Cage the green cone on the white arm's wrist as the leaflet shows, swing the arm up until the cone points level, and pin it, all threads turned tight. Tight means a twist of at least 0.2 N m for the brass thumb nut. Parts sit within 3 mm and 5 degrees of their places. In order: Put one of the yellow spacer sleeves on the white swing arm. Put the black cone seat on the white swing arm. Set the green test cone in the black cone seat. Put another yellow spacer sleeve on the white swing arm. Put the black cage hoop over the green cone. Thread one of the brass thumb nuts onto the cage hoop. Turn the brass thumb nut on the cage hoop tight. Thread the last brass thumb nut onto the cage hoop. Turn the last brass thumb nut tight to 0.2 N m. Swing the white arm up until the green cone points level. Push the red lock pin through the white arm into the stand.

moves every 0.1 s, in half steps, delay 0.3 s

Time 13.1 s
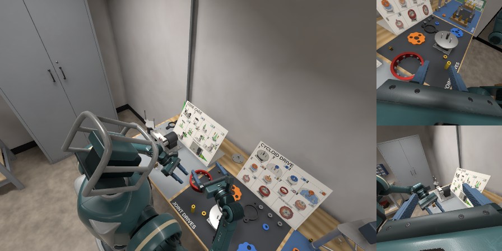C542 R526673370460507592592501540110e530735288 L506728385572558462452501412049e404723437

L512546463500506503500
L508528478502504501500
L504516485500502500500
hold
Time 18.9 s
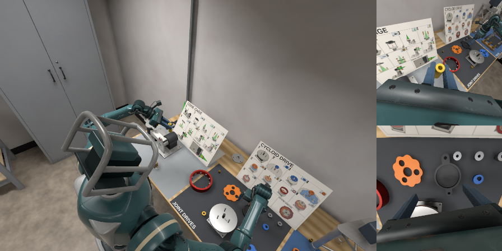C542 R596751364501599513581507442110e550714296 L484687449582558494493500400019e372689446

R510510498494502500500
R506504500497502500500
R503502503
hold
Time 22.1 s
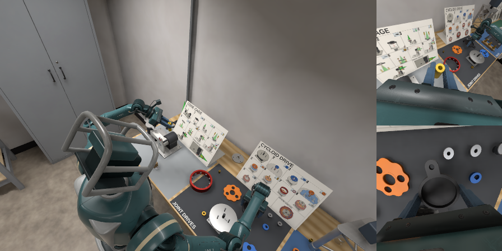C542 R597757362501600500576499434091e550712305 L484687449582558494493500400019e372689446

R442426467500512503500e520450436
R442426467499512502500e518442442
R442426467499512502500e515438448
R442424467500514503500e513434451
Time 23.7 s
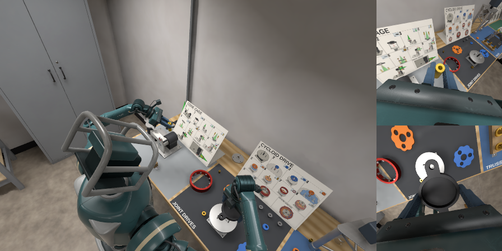C542 R557706337500600500553500415091e557676266 L484687449582558494493500400019e372689446

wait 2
B499501500
B499503499
R500500500 B499505499
B498507498
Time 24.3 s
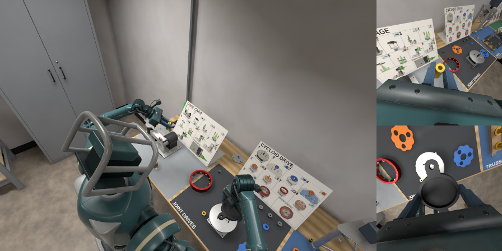C542 R556705337500600500552500415091e557676267 L484687449582558494493500400019e372689445

B497508498
B497510498
B497511498
B497513497
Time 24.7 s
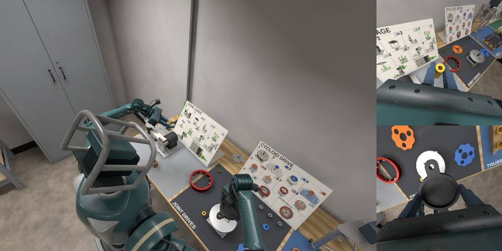C542 R554705338500600500552500415091e555676267 L482687450581558494492500400019e371689447

B496514496
B496516496
B496517496
B495519496
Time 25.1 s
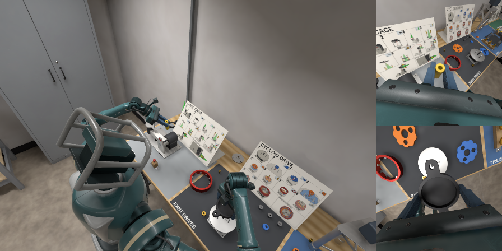C542 R550705340500600500551500414091e550676269 L479687453581558493491500400019e367689450

B494520496
B494522495
B494524494
B494525494
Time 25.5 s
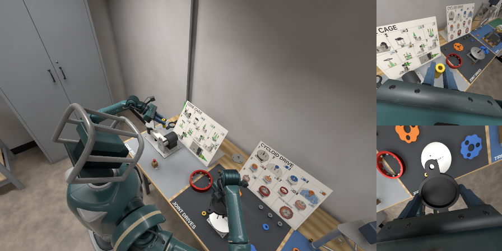C542 R543706343500600500550500414091e543676272 L474687457581558492490500400019e362689455

B493526494
B493527494
B492528494
B492529494
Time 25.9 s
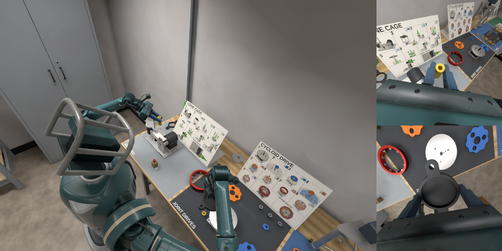C542 R535705348500600500549500413091e533676276 L467687462581558491488500401019e356689462

B492530493
B492532492
B492533492
B491533493
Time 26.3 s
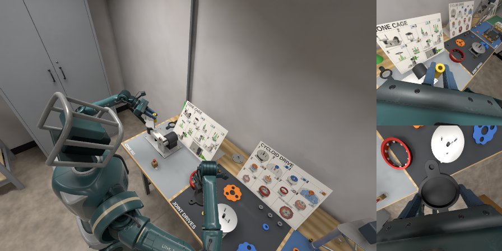C542 R524705353500600500547500412091e522676281 L458687469581558489487500401019e348689471

B491535492
B491535492
B490536492
B490537492
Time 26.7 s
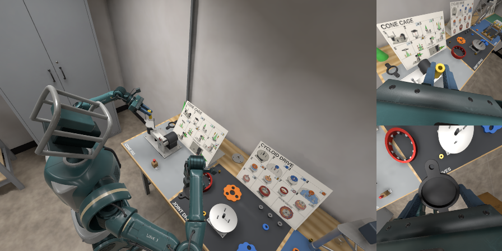C542 R512705359500600500545500411091e508676288 L449687477581558487484500401019e339689481

B490537491
B490537491
B490538491
B490540491
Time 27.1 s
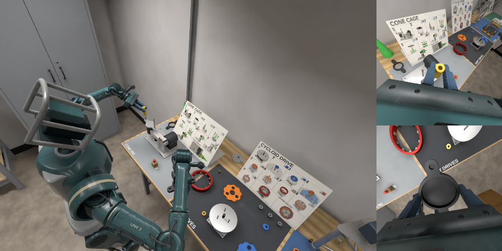C542 R499705366500600500543500410091e494676295 L439687486580558485482500402019e329689493

B490540491
B490539491
B489540491
B489541491
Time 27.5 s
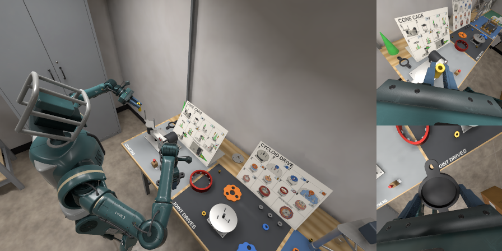C542 R485705375500600500540500408091e478676303 L429687495580558483479500402019e319689505

B490541491
B490541491
B489540490
B489541490
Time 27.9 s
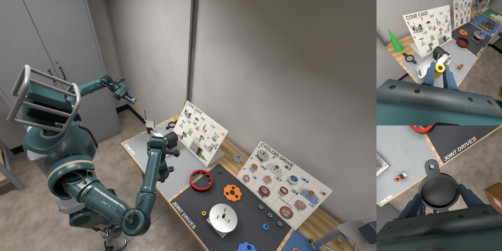C542 R471705383500600500538500407091e462676312 L418687506579558481476500403019e309689519

B489541491
B489540491
B490540491
B490540491
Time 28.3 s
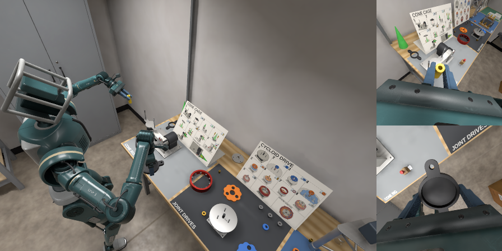C542 R457705393500600500535500406091e446676322 L408687516579558478473500404019e299689533

B490539491
B490538491
B490538491
B490538491
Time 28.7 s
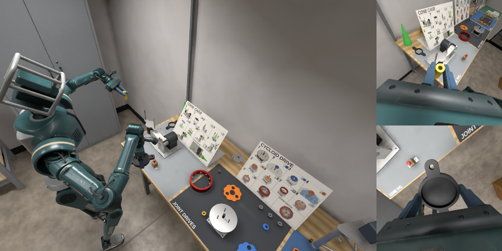C542 R444705402500600500532500405091e431676332 L398687528578558476471500404019e290689547

B490538492
B490537492
B490536492
B491535492
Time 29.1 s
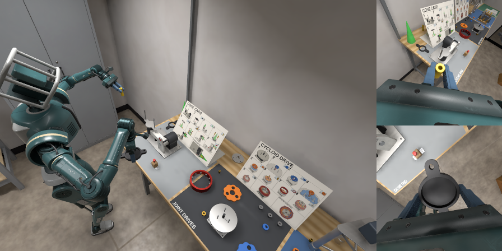C542 R432705412500600500530500404091e416676342 L389687538577558474468500405019e281689561

B491534492
B491533492
B492532492
B492531493
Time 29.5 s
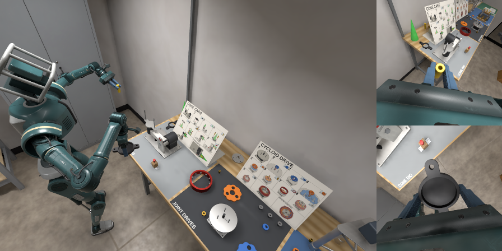C542 R420705421500600500527500404091e403676352 L381687548577558472466500406019e273689574

B492530493
B492529494
B493528494
B493527494
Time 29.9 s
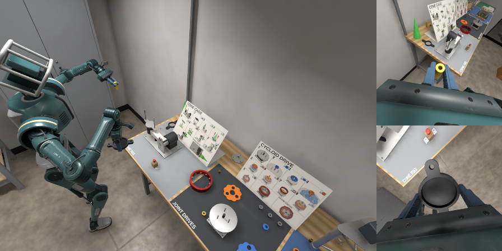C542 R410705429500600500525500403091e391676360 L374687558576558470464500407019e267689586

B493525494
B494524494
B494522495
B494521495
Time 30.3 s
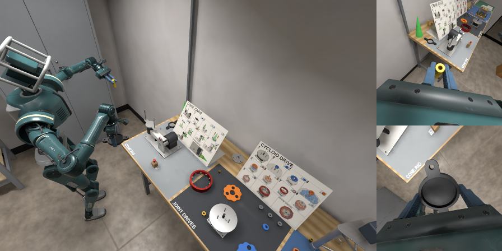C542 R402705437500600500523500403091e381676369 L368687566576558469462500408019e261689596

B495520495
B495518496
B495517497
B496516497
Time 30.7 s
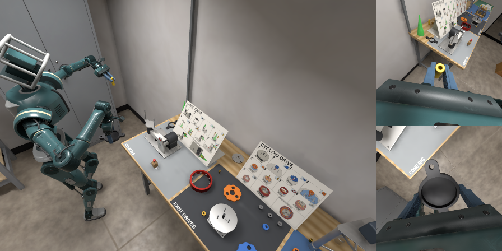C542 R395705443500600500522500402091e373676375 L363687572575558468460500408019e257689605

B497514496
B497512497
B497510498
B497509498
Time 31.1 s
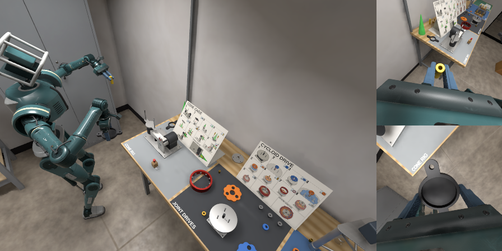C542 R390705448500600500521500402091e367676380 L359687578575558467459500409019e253689611

B498508498
B499506499
B499504499
B499503499
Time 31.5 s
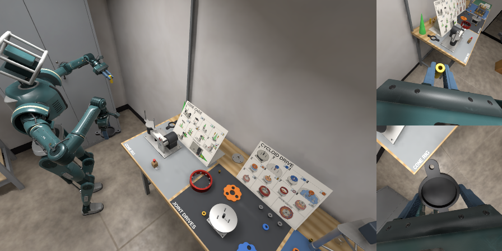C542 R387705450500600500520500402091e364676384 L357687580575558466459500409019e252689615

hold
B501502499
B503504497
B505508494
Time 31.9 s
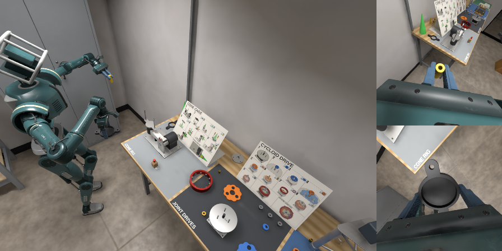C542 R386705452500600500520500402091e362676385 L357687582574558466458500409019e251689617

B507511492
B509515489
B511517487
B513520485
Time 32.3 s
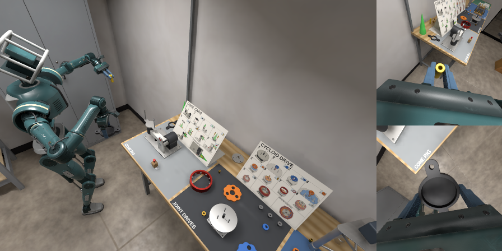C542 R386705453500600500518500402091e361676386 L359687583574558465457500410019e252689619

B515523483
B517526481
B519528480
B519530479
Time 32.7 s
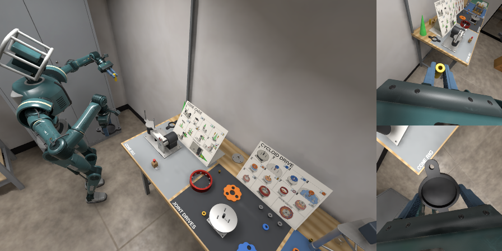C542 R387705457500600500514500401091e359676391 L365687589572558462454500411019e259689628

B521532476
B522533475
B523534474
B524536473
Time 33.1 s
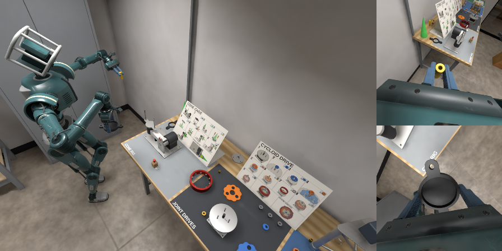C542 R388705465500600500508500400091e357676400 L374687597570558458448500415019e271689643

B524537473
B525538473
B525538472
B525538471
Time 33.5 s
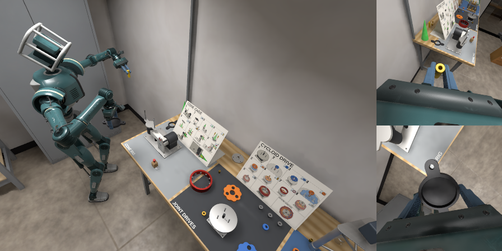C542 R390705473500600500500500400091e354676411 L388687607566558452441500419019e288689660

B525538471
B525538472
B525537473
B524536474
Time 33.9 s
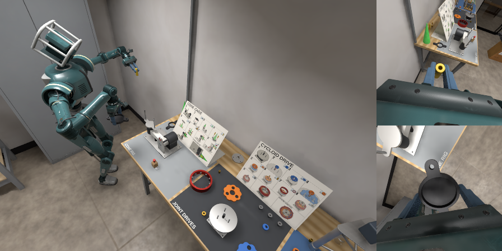C542 R393705483500600500491500400091e352676424 L402687616562558446434500425019e308689678

B523534475
B522533475
B520531477
B519529478
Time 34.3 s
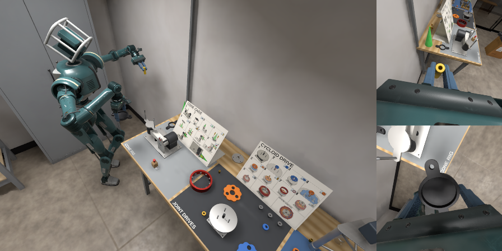C542 R398705492500600500483500401091e351676437 L417687623557558442428500430019e329689693

B518527480
B516525482
B514522484
B512519486
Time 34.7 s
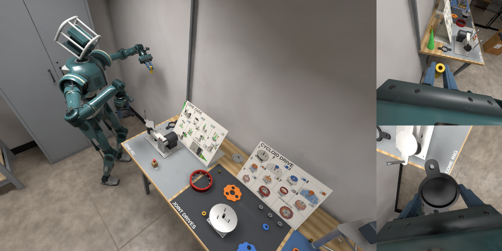C542 R401705498500600500476500403091e351676447 L430687628553558438424500435019e347689704

B511516488
B509513490
B506510492
B504507495
